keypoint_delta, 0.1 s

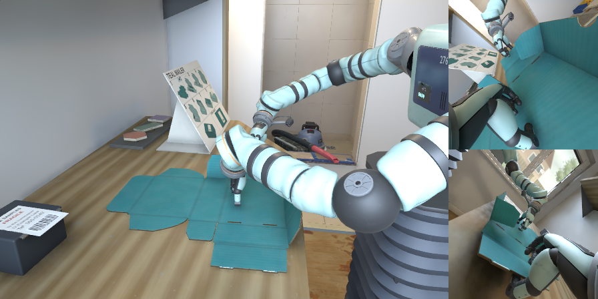R 96 389 970, -14 95 -27, -44 -31 -84, 25, tips 15 13 90, 13 66 92, 6 36 63. L 35 417 754, -1 100 -1, 3 -1 -100, 24, tips 12 -14 90, 14 -64 90, 5 -37 61. Base. Camera 416, 0 35 94, 100 0 0

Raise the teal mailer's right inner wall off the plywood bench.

R498494498498498497502501504t499500500i500500500m500500500 L500511501501501497501501506t501500500i500499502m500500500 B500500500
